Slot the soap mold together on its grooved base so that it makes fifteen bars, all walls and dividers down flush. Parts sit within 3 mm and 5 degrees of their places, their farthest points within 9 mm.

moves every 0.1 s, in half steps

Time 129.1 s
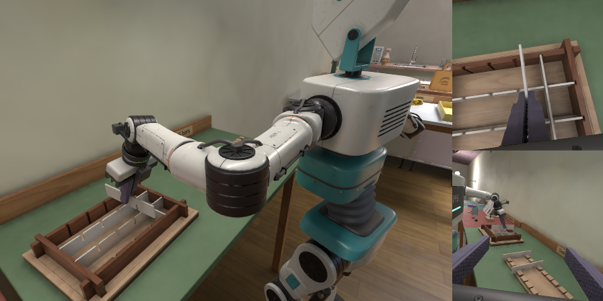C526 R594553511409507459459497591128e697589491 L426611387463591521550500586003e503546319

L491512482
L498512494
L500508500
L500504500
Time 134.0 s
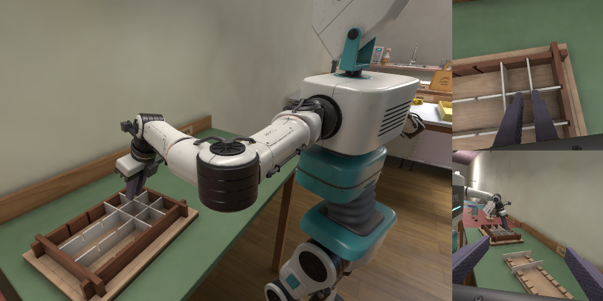C526 R594554511409507459459497591128e697589491 L431612398463590521550500587016e498546322

L549502612499502498500
L553502610
L556502609
L558502606
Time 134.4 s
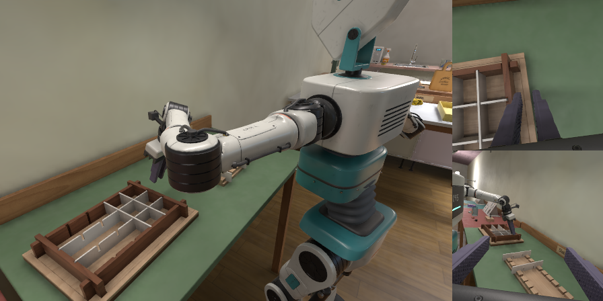C526 R594554511409507459459497591128e697589491 L442612423464591521551500586019e484547335

L562502602
L566502601500502500500
L572502598e450512602
L575500595e458506611
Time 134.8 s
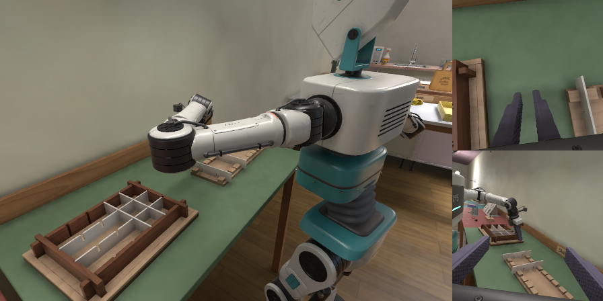C526 R594554511409507459459497591128e697589491 L457613445464591521551500586019e472551356

L578500592
L583502589
L586502586
L588502585500502500500
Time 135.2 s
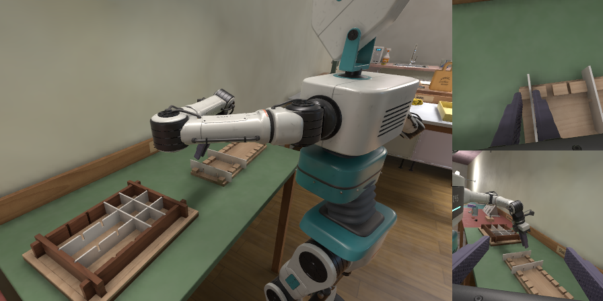C526 R594553511409507459459497591128e697589491 L475613465464591521551500586019e467553382

L591502582e510502627
L589500576
L573500563
L555502547
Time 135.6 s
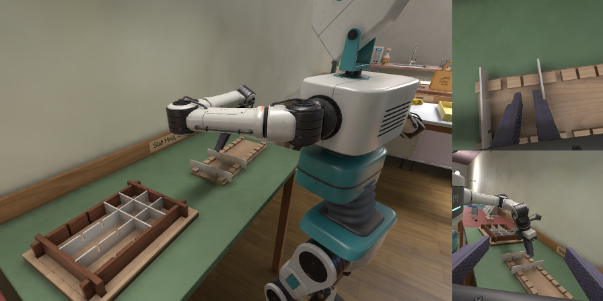C526 R594554511409507459459497591128e697589491 L493613481464591521552501585019e470554408

L532500526
L513500510
L503500503
hold
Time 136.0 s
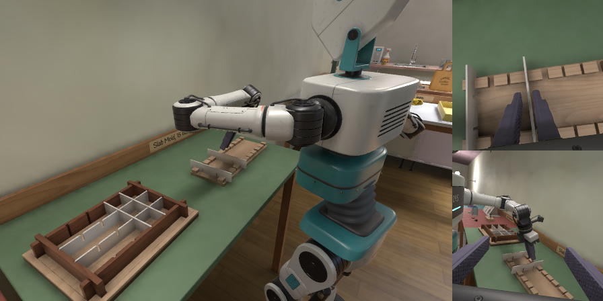C526 R594554511409507459459497591128e697589491 L498613485464591522552500585019e472554413

hold
L500506500
L500514500
L498530501
L498542501
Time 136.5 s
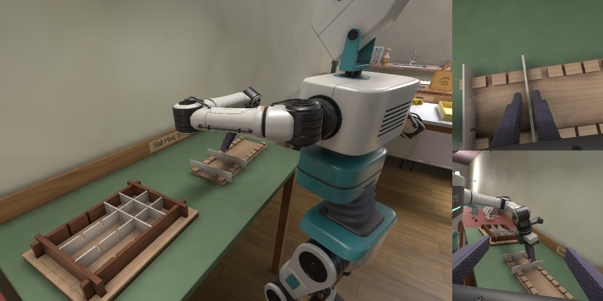C526 R594554511409507459459497591128e697589491 L497616485464591522552500585019e473556413

L500548500
L500548500
L500534500
L500516500500502500481
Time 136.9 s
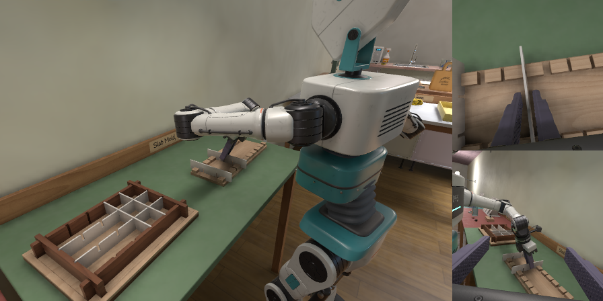C526 R594554511409507459459497591128e697589491 L497626485464591522552500585019e473561413

L500506500
L500504500
hold
hold
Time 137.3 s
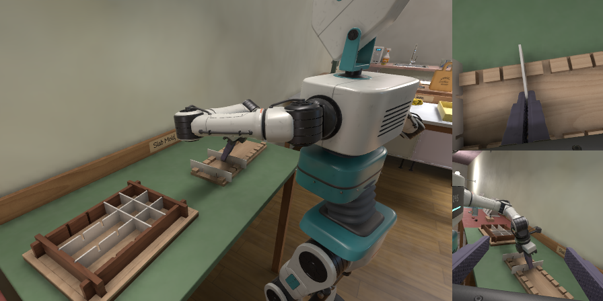C526 R594554511409507459459497591128e697589491 L497627485464591522553500585003e473561413

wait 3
L500492500
L500482500
L500464500
L500450500e496470501
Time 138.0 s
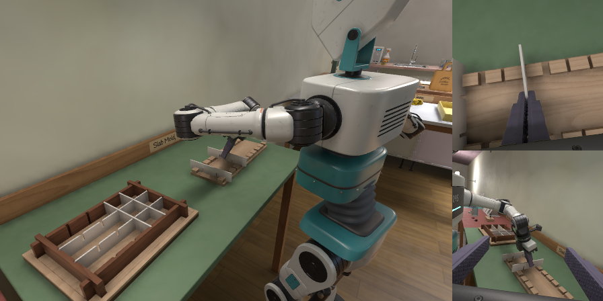C526 R594554511409507459459497591128e697589491 L497623485464591522553500585003e473559413

L500444500e497464503
L497446497
L487460488
L473476476
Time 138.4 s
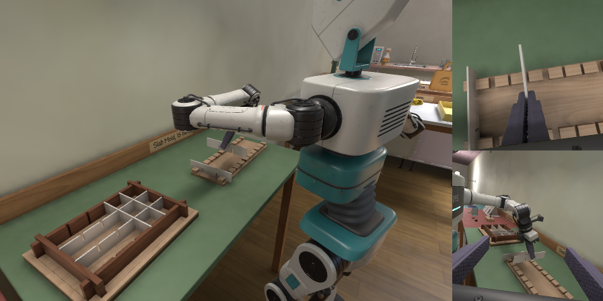C526 R594554511409507459459497591128e697589491 L496612484464591522553500585003e472553412

L452488457500498500500
L432496437
L418500423
L413502416
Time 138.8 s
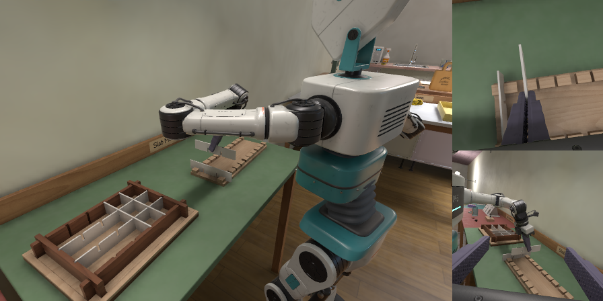C526 R594554511409507459459497591128e697589491 L482610471464591522552500585003e467552392

L412500415500498500500
L415500411
L417500411
L419500410
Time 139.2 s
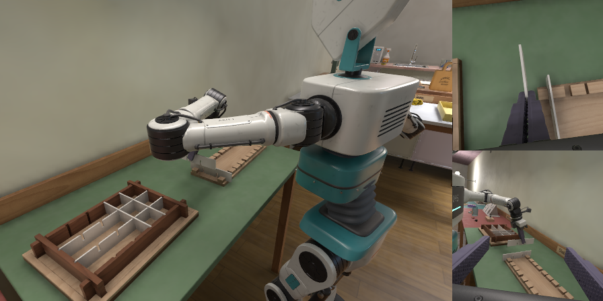C526 R594554511409507459459497591128e697589491 L463610452464591522552500586003e469551364

L423500406
L426500402
L428498402500498500500
L432500400
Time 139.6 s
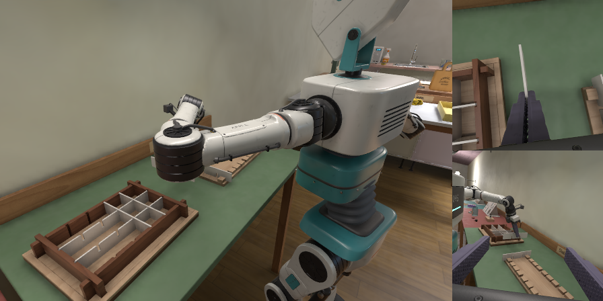C526 R594553511409507459459497591128e697589491 L447610431464591522551500586003e480549341

L438500398e556492426
L441500395e556494436
L442500394e557496443
L445500390498498501500
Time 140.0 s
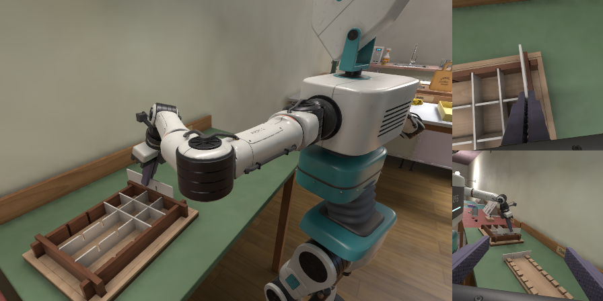C526 R594553511409507459459497591128e697589491 L434610408464591522551500586003e493547327

L447500390
L449500389
L454500396
L459500404500498500500e532504478
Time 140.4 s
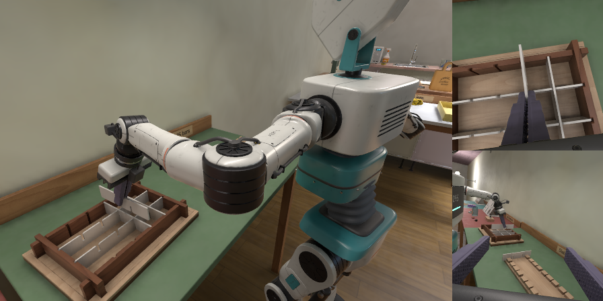C526 R594554511409507459459497591128e697589491 L423611384464591521550500586003e502545319

L472504429e519508488
L483508457
L492512480
L497512493
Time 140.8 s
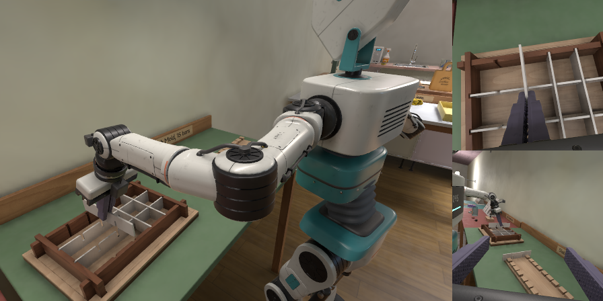C526 R594554511409507459459497591128e697589491 L418612373464591521550500587003e505546317

L500508500
hold
hold
L500500500
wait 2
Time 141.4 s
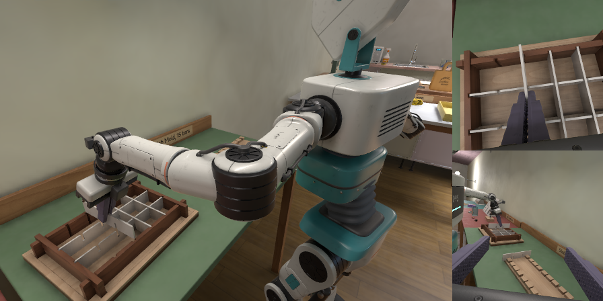C526 R594554511409507459459497591128e697589491 L418613372464591521550500587003e505546318

L500504500
L500510500
L500514500
L500514500
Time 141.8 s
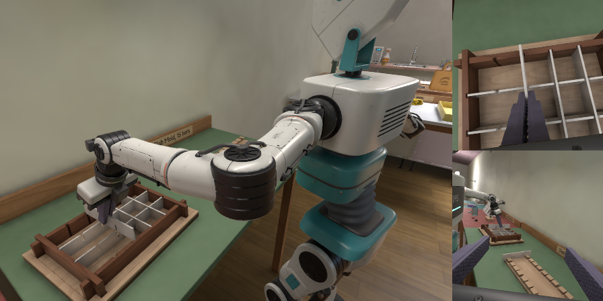C526 R594553511409507459459497591128e697589491 L418615373464591520550500587003e505546318

L500518500
L502526499
L502528499503500503500
L502518499
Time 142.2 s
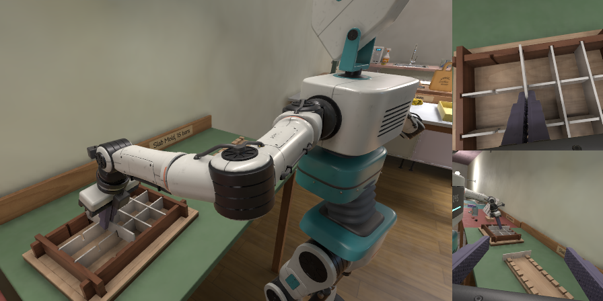C526 R594554511409507459459497591128e697589491 L418620373463591521550500587003e505546318

L502520499
L502522499
L502518499
L502514499
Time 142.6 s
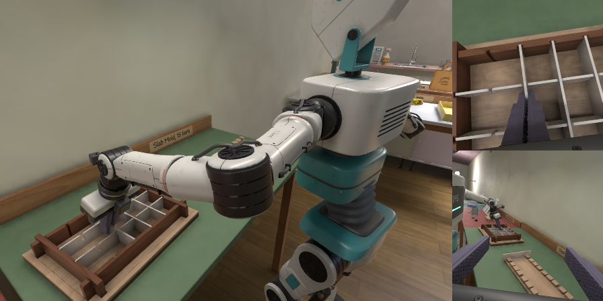C526 R594554511409507459459497591128e697589491 L418624373464591521550500586003e504546318

L502510499
L501508497
hold
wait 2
L500504500500500500513
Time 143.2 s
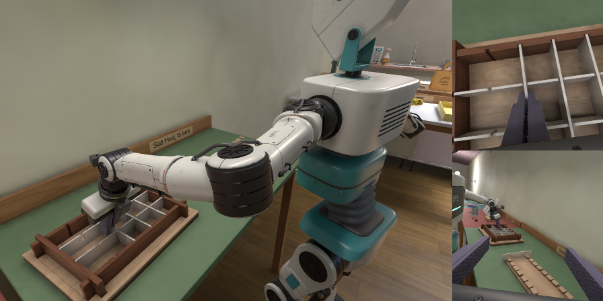C526 R594554511409507459459497591128e697589491 L418625373464591521550500587003e504546318

L500502500
hold
hold
hold
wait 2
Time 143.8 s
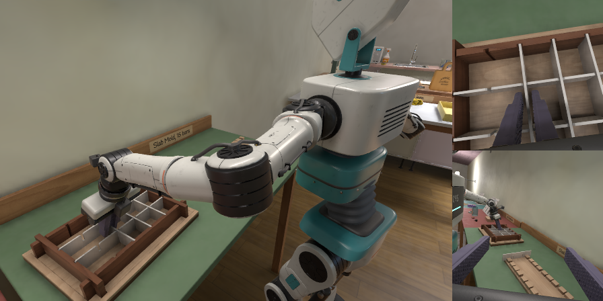C526 R594554511409507459459497591128e697589491 L418625373464591521550500587016e503546318

L500492500
L500482500
L502464499e509506494
L500450500
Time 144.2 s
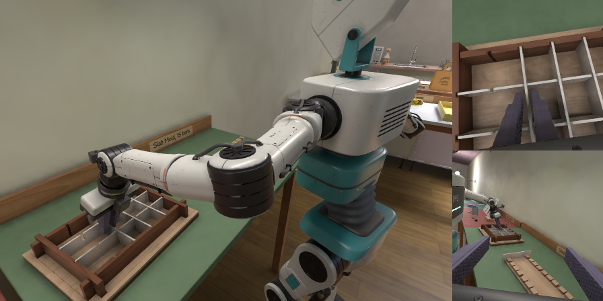C526 R594554511409507459459497591128e697589491 L418621373464591521550500587016e505546318

L502450506
L507458517
L514476542
L522492566500502500503
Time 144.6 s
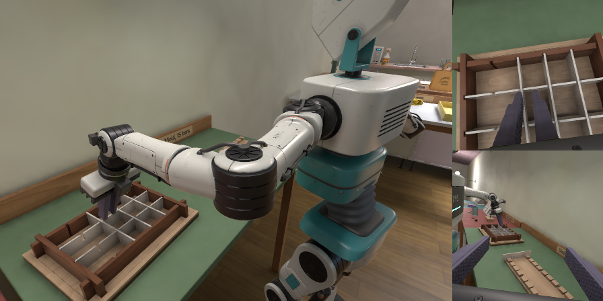C526 R594553511409507459459497591128e697589491 L420612377464591521550500587016e504546318

L532500591
L542502606e461504526
L549502612e453510534
L553502610
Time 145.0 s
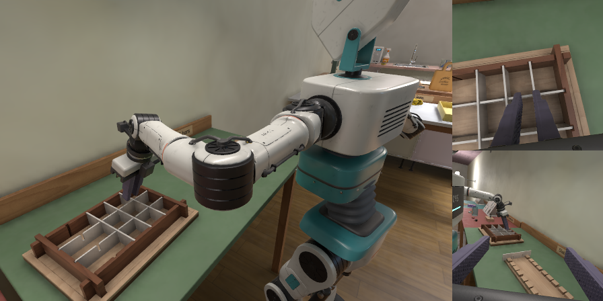C526 R594553511409507459459497591128e697589491 L429612399464591521551500586019e496546323

L556502607499502498500
L562502602
L568500600
L573502596
